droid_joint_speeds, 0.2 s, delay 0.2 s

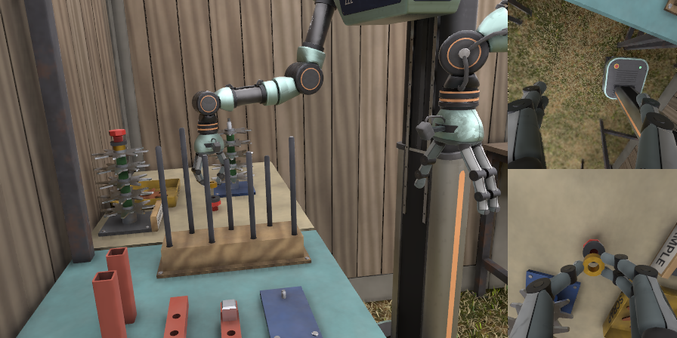R joints 12 2 74 3 -86 -7, 483 -255 89, 0 0 -100, 99 11 0, 22, tips 0 -20 145, 12 20 146, -12 19 146. L joints -54 69 131 39 -62 134, 203 363 187, 0 0 -100, 0 -100 0, 126, tips 0 75 145, 12 -74 147, -12 -74 147. Torso joints 932. Base. Camera 755 866 422, -33 -91 -25, -93 36 -5

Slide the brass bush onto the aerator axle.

[-0.20, 0.30, 0.85, 0.33, -0.60, 0.10, 0.94, 0.000, 0.000, 0.000, 0.000, 0.000, 0.000, 0.000, 0.000, 0.000, 0.01, -0.01, 0.00, 0.00, -0.01, -0.01, 0.00, 0.000, 0.000, 0.000, 0.000, 0.000, 0.000, 0.000, 0.000, 0.000, 0.000, 0.000, 0.000, 0.00]
